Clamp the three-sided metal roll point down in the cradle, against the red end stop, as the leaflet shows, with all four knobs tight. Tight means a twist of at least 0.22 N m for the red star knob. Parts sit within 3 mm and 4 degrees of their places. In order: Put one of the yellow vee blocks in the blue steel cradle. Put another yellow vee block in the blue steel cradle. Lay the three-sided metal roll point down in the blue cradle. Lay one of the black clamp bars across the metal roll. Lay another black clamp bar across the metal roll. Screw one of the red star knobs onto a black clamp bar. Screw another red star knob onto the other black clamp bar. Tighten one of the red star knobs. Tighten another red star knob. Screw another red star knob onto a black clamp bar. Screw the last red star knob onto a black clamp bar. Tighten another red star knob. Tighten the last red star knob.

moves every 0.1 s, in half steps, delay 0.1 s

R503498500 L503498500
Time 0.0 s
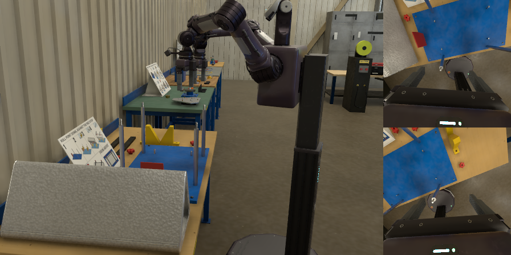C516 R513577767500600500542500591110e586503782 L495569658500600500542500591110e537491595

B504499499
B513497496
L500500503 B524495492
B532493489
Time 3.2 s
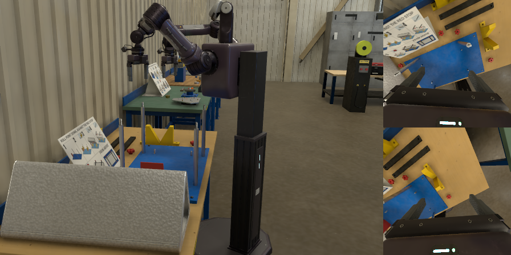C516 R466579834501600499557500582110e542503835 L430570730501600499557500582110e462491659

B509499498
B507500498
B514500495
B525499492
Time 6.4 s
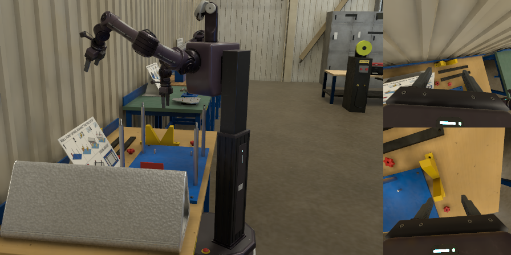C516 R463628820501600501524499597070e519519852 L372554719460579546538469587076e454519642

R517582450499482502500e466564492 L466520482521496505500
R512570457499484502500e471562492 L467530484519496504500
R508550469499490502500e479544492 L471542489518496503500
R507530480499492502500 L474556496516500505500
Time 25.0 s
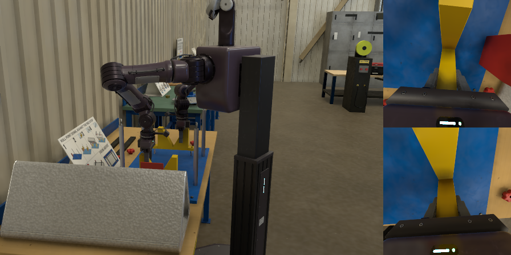C516 R489660748499600500513500599040e545546772 L452659652500600500487500401040e428548595

L503504500
L504504498
L504504498
L503504500
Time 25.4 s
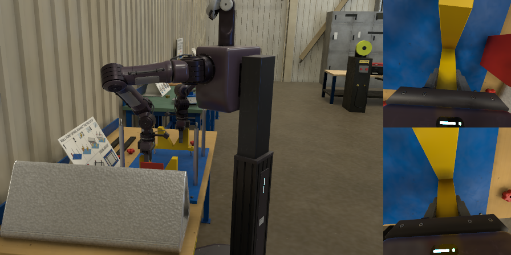C516 R489660748499600500513500599040e545546772 L452662652500600500487500401040e428549596

L503502500
hold
L503500500
hold
hold
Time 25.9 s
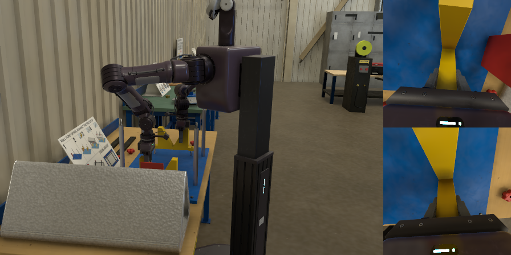C516 R489660748499600500513500599040e545546772 L452663652500600500487500401040e428550596

hold
R500496500
R500498500
R500502497
R500504497
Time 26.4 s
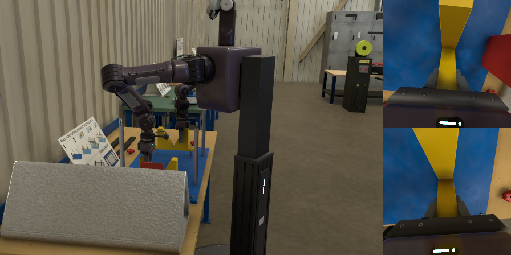C516 R489661748499600500513500599040e545546771 L452663652500600500487500401040e428550596

R500504500
R502504501
R501504498e501520498
R501504498e501520498
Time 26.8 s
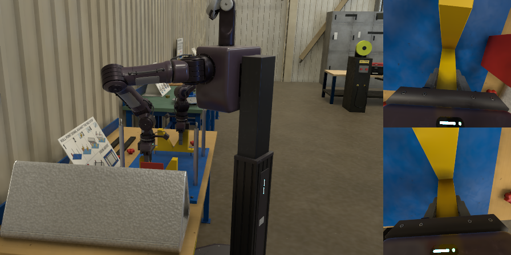C516 R489664748499600500512500599040e544549771 L452663652500600500487500401040e428550596

R503504500e497510498
R501504498e497510498
R501504498
R501504498500500503500
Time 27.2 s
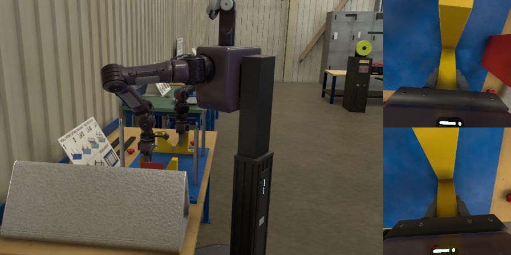C516 R489666748499600500513500599040e544551771 L452663652500600500487500401040e428550596

R503504500
R501506498
R501506498
R501504498
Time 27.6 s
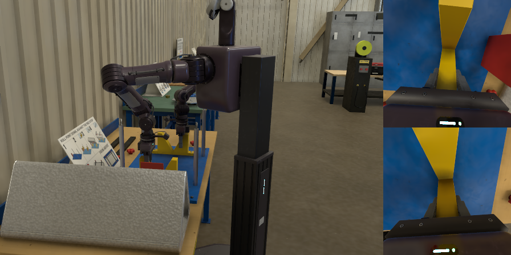C516 R489668748499600500512500599040e544552771 L452663652500600500487500401040e428550596

R501502498
R501502498
R501500498
R501500498
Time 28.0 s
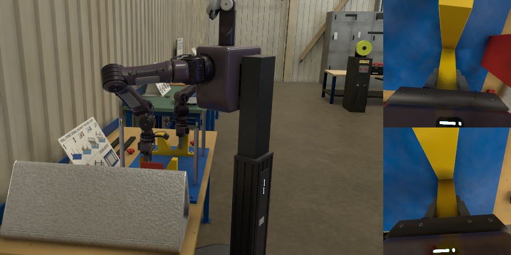C516 R489669748499600500512500599040e543553770 L452663652500600500487500401040e428550596

hold
hold
R503494500 L503494500
hold
hold
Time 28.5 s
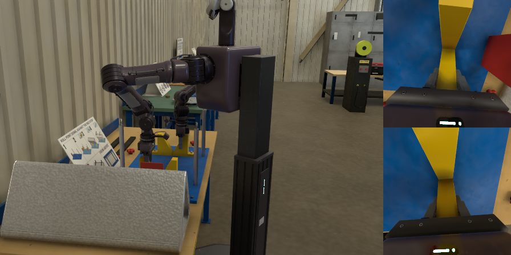C516 R489669748499600500513500599040e543553770 L452663652500600500487500401040e428550596

L503494500
hold
hold
R503494500
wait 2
R503498500500500500530 L504498498500500500530
hold
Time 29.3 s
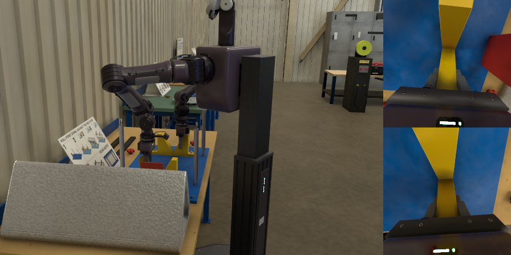C516 R489669748499600500513500599040e544553770 L452663652500600500487500401040e428550596

hold
hold
hold
hold
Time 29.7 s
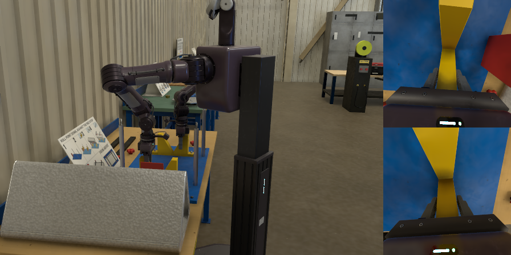C516 R489669748500600500513500599056e543553770 L452663652500600500487500401050e428550596

hold
hold
R501498498 L500496500500500500482
R501492498 L503490500
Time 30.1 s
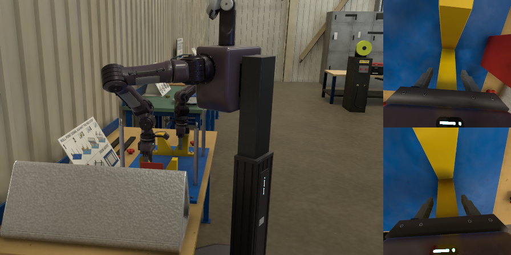C516 R489669748499600500513500599070e544553770 L452663652501600500487500401070e428550596

R501480498 L503478500
R501462498 L503464500
R500446500 L501448498
R502434501 L503434500
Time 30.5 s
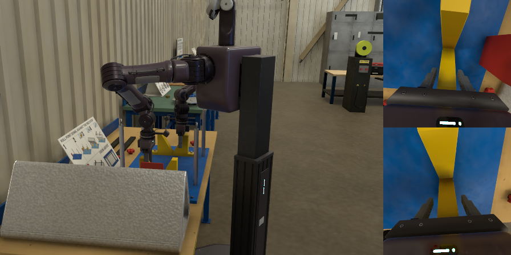C516 R489665748499600500513500599070e545551771 L452658652501600500487500401052e429548595

R506424499501496498500e508456506 L504424501
R507412498502490497500 L503414502497498500500
R507402498504482495500 L504404508496498502500e500454503
R510392497505476494500 L505398514493500502500e497444518
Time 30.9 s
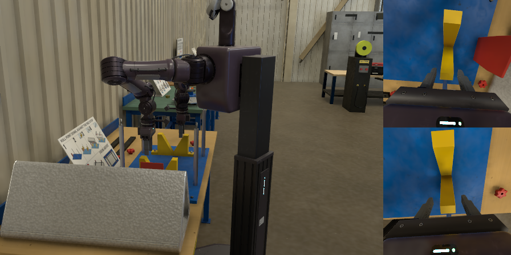C516 R489648748500600501509499600070e548542773 L453642652500600500488500401052e430541590

R512390497504470491500e501428491 L504400518492500501500e500428534
R511388495501466491500e499416484 L504404518492500501500e507410538
R508388496499462494500e510408480 L502408514492500501500e517406527
R508386496496460499500e526418482 L500410507494500501500e526416512
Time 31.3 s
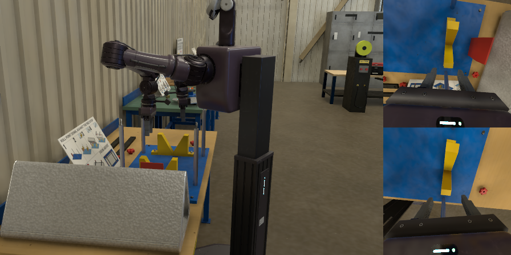C516 R491624747504600504487497599070e550526771 L453620656499600495488495401052e431525595

R512390494496462502500e539426481 L498412499e531428491
R511398491494464505500e543440482 L497414490500502497500e537438470
R510420493495470506500e538462488 L499420482504502498500e537462453
R508444496496480505500e527476490 L501426478508500499500e536476440
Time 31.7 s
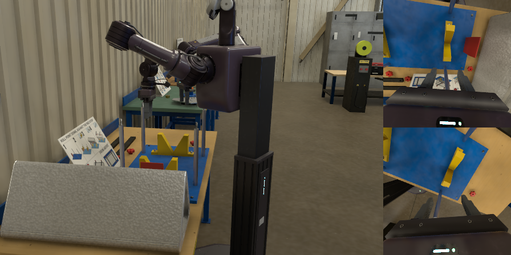C516 R493601746502600502459499591070e559509767 L452600656499600493487493401052e438509592

R504468498499488502500e511480491 L504440481510500497500e533484445
R501488498 L505458486507500498500
L504476491
L502490497
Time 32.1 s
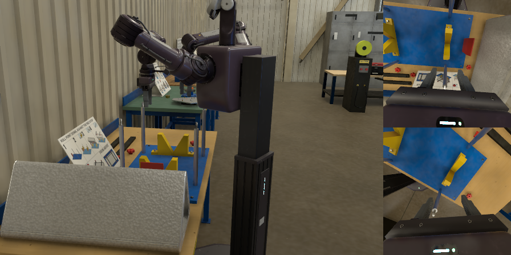C516 R494592745499600501449499586070e564505766 L453587652500600499487499401052e445506580

L503496500500500500500
hold
R504498498
L503500500
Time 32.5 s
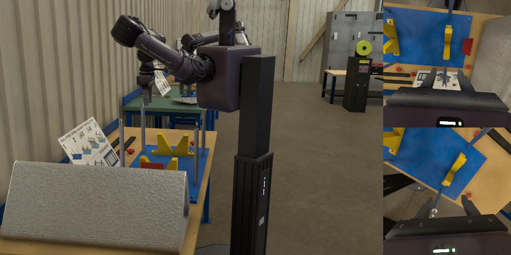C516 R494593746500600500449499586070e564505766 L453586652500600499487499401052e445506579

hold
hold
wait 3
L502498497
hold
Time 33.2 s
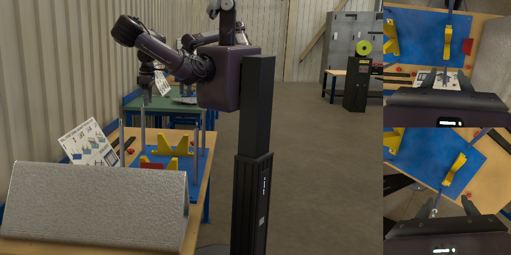C516 R494593745499600500449499586070e564505766 L453586652500600499487499401052e445506579

hold
hold
B500501504
B500502517
B499505534
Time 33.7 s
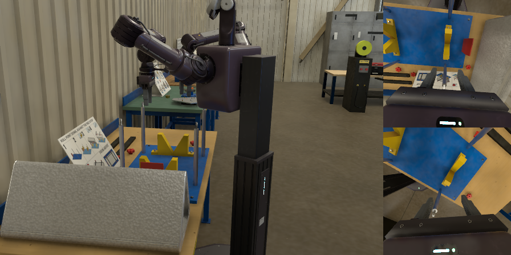C516 R493593745499600500449499586070e563505766 L453586651500600499488499401052e445506578

B498507550
B498509559
B499509563
B499509561
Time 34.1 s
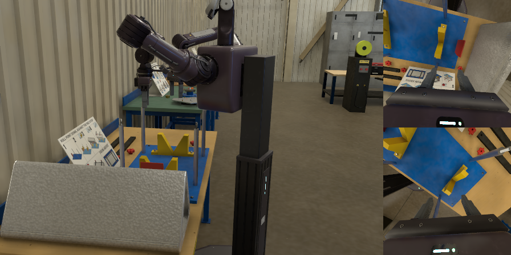C516 R479593734499600500438499578070e545505764 L452586635500600499502499400052e454506562

B498507553
B498505539
B499503523
B500502511
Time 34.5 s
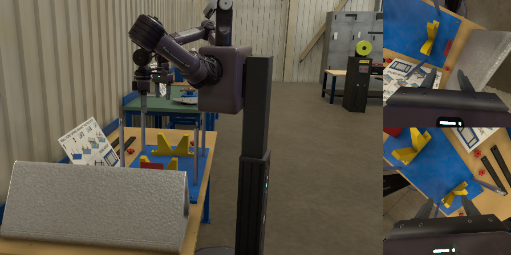C516 R464593718500600501426499567070e525505758 L453586616501600500518500402052e468506544

B501502515
B501504531
B501507548
B501509559
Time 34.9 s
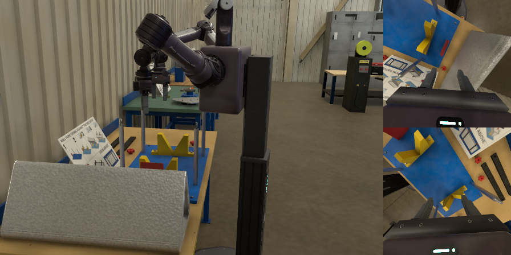C516 R459593713499600500422499563070e517505756 L455586610500600499524499403052e473506539

B501510563
B501509561
B501508553
B501506540
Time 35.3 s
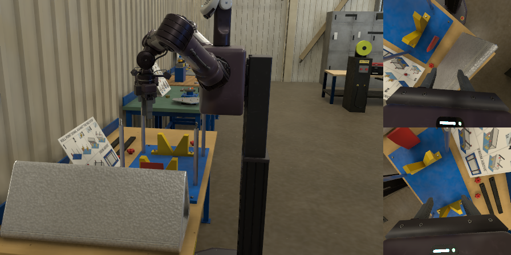C516 R445593690499600500412499547070e494505744 L460586588501600500541499409052e491506523

B500503523
B500501510
B501502515
B502504531
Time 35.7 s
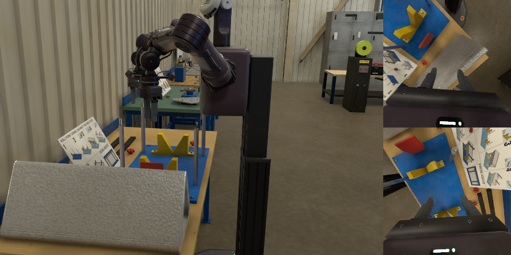C516 R441593680499600500408499539070e485505738 L464586580501600500549499413052e501506517

B503506548
B504508558
B504509563
B504509561
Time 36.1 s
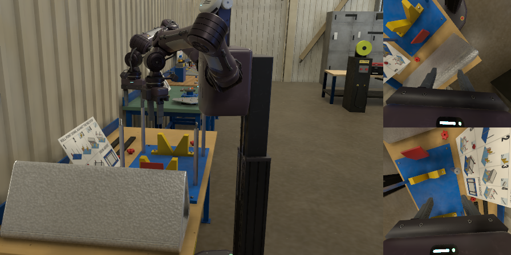C516 R434593664499600500404499527070e470505727 L470586568501600499560499420052e515506510

B503507553
B502505539
B501503522
B501501511
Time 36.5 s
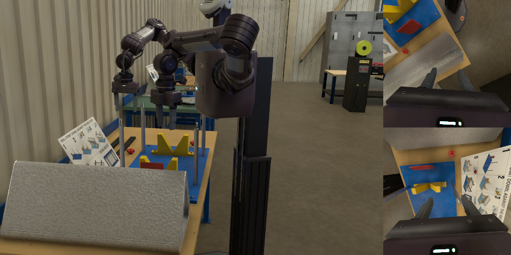C516 R430593641499600500401499511070e455505710 L480586552501600500572500431052e534506503

B502501516
B504503531
B505506548
B506507559
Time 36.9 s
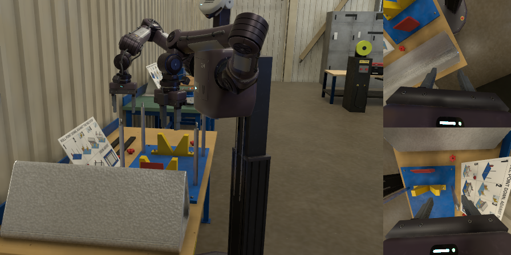C516 R428593635499600499400499505070e449505704 L484586549501600499576499435052e541506502

B507507563
B506507560
B505506552
B504504539
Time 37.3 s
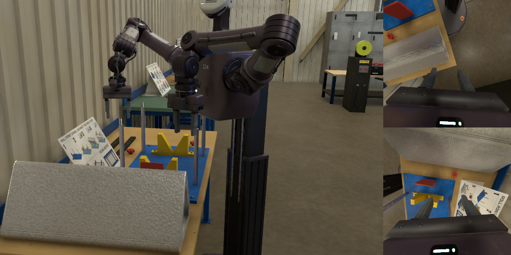C516 R427593608499600500401499487070e435505681 L498586534501600500587499450052e562506500

B502502521
B501501510
B502501516
B504502534
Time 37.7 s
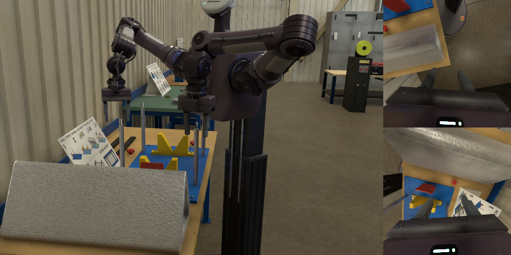C516 R429593598499600500402499479070e431505671 L505586530501600500590499457052e572506500

B506503550
B508504559
B509505563
B508505560
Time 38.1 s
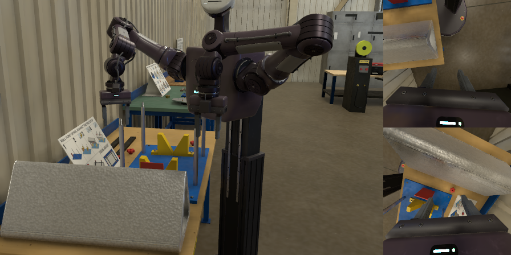C516 R431593581500600499406499465070e423505653 L516586524501600500595499470052e586506503

B507504552
B505503538
B502501521
hold
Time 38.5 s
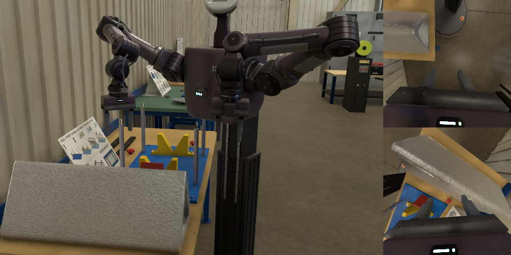C516 R438593560499600500413499451070e418505631 L531586517501600500599499486052e604506509

hold
hold
hold
hold
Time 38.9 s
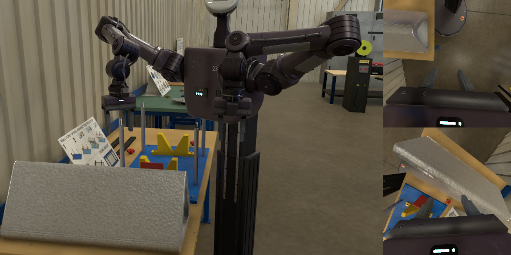C516 R438593560500600499413499450070e418505630 L532586518501600500599499487052e604506509

L503500500
hold
hold
hold
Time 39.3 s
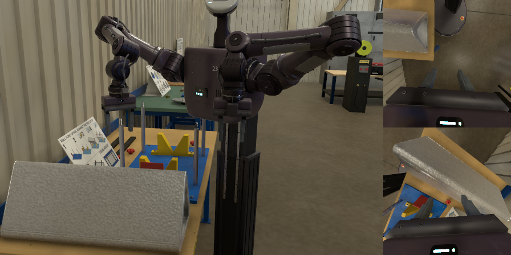C516 R438593559500600499413499450070e418505629 L532586518501600500599499487052e604506509

R500504503 L500504503
R502516501e501518496 L502516501e496516499
R502532501e501536496 L502532501e497534500
R500544503e501546496 L500544503e497544498
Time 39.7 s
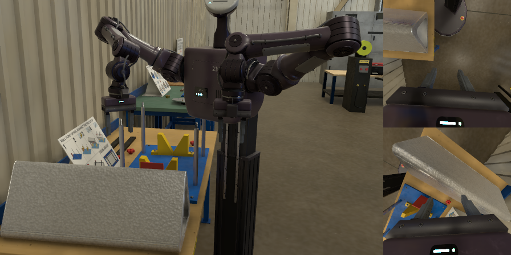C516 R438594559499600499413499450070e418507629 L532588518501600500599499487052e604507509

R500550503e498546496 L500548503e495544496
R500548503e499544494 L500546503e495542496
R500540503e501542496 L500540503e497540498
R502528501e503536500 L502528501e499536502
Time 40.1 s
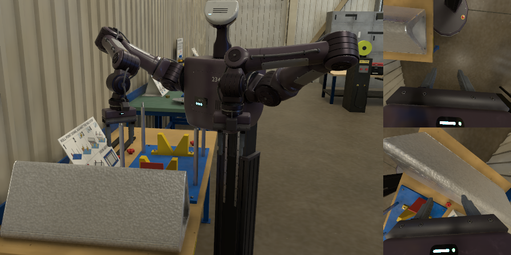C516 R438606559500600499413499450070e418519629 L532600518501600500599499487052e604519509

Re503520500 L502512501e499520502
hold
hold
hold
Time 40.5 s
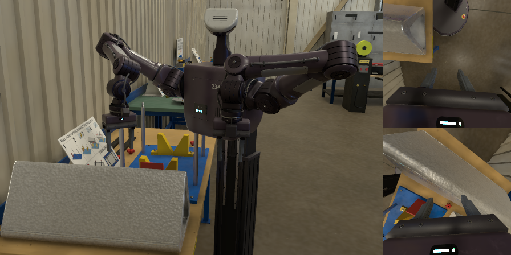C516 R438609559500600499413499450070e418521629 L532602518501600500599499487052e604522509

hold
R500500503 L489504502506496502500
L476510500516488505500
L456514495530476510500
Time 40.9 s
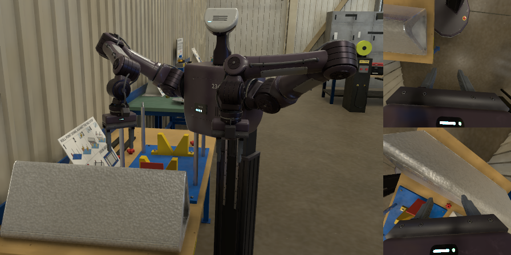C516 R438609560500600499413499450070e418521629 L530603518500600504599501489052e604522509

L440518491542464513500
L432518488553452512500
L432516485561444508500
L437516484565442503500e485560469
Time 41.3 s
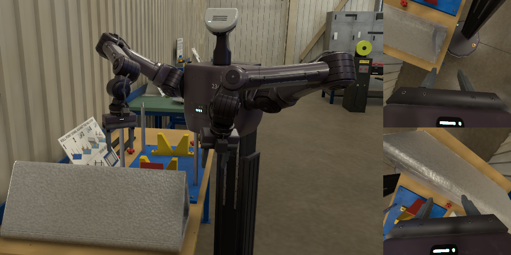C516 R438609559499600499413499450070e418522629 L516607515486592536597506521052e601529504

L444518481567440497500
L451520482567442490500
L457520484568444485500
L463522483567448480500
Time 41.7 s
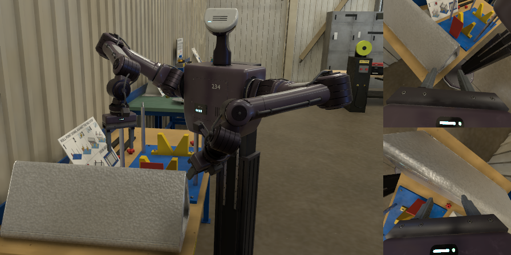C516 R438609559499600499413499450070e418522630 L504611511467567567579480559052e598542498

L469524482567454477500
L473524486566458474500
L479526487566464471500
L484528488565468468500
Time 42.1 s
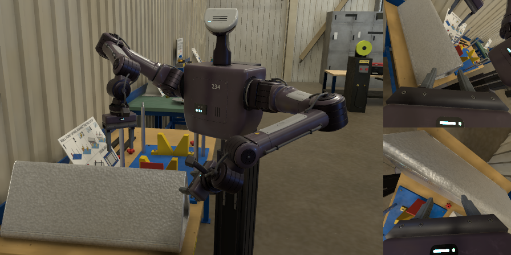C516 R438609559499600499413499450070e418522630 L498617506452537579549436560052e595557495

L487530488566472467500
L489532487566476464500
L493534490567480462500
L496538495568482461500
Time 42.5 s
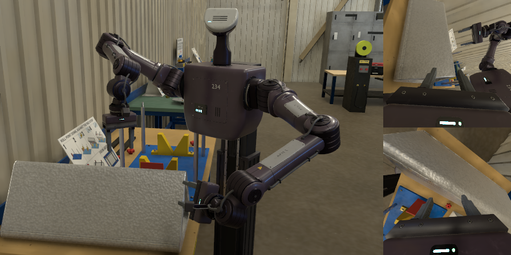C516 R438609559499600499413499450070e418522630 L495624503442510581518405525052e593572495

L500540497567486460500
L503540500565488458500
L505542504564490460500
L509544509563492462500
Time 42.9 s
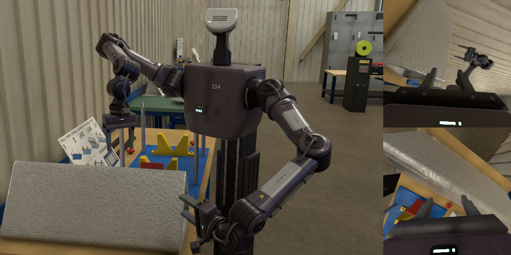C516 R438609559500600499413499450070e418522630 L495633502434490574486404474052e590588499

L509544511557494462500e496550526
L511542515552494463500e506546529
L512540521546492467500e514546535
L512534524537492473500e520544540
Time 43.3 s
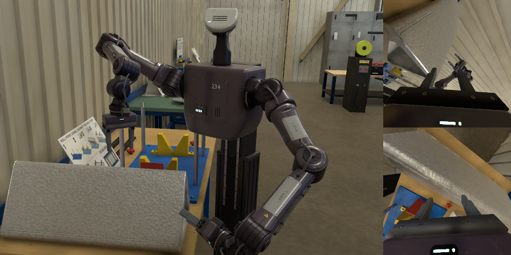C516 R438609559500600499413499450070e418522630 L497643504425480564465431437052e590599506

L511528525529492477500
L510522524524490480500
L508518526517488483500
L507516528512488487500
